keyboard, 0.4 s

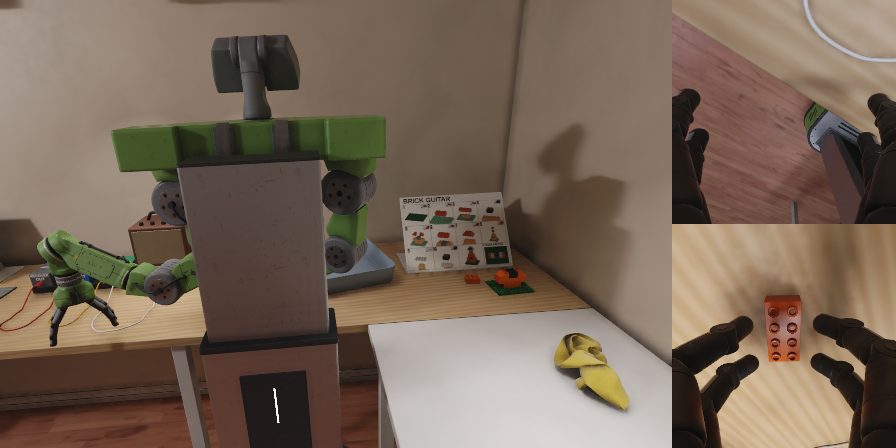R -404 631 1092, -5 100 1, -31 -1 -95, 46, tips 18 -31 146, 18 31 147, -18 31 147, -18 -31 147. L -744 609 910, 0 100 0, 82 0 58, 126, tips 18 74 147, 18 -74 147, -18 -74 147, -18 74 147. Base. Camera 673, -1 33 94, 100 4 0

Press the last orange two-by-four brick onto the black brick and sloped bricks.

R> a1 f20 w1 x11 thumb 0 8 0 index 0 -8 0 middle 0 -8 0 ring 0 8 1
